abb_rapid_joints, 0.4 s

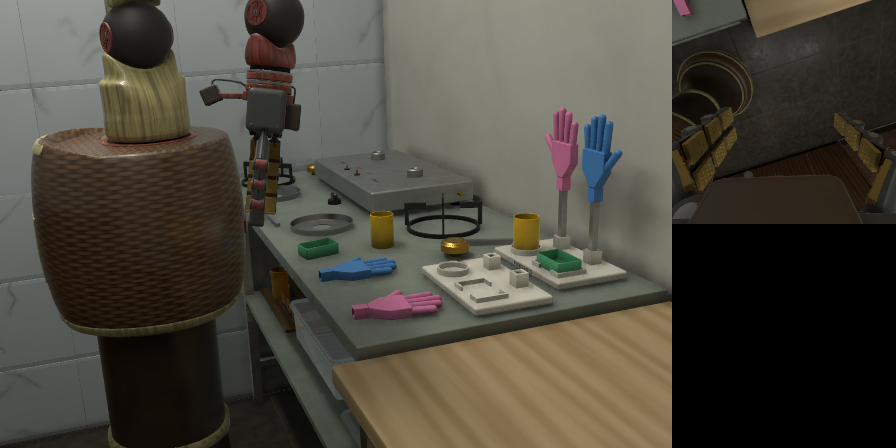R joints 59 4 42 103 -22 32 -35, 224 -427 1055, -16 -12 -98, -6 -99 13, 126. Torso joints 379. Base. Camera 216 -1432 1322, 11 96 -27, 99 -13 -5
MoveAbsJ [58.8,4.1,41.6,102.9,-22.3,32.0,-35.4], vmax, fine, tool0;
g_MoveTo 125.9;
Set_torso [378.8];
Set_base [0.0,0.0,0.0];

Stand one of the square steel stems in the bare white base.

MoveAbsJ [39.8,-5.5,58.4,106.1,-50.6,30.3,4.6], vmax, fine, tool0;
g_MoveTo 69.6;
Set_base [0.0,0.1,0.0];
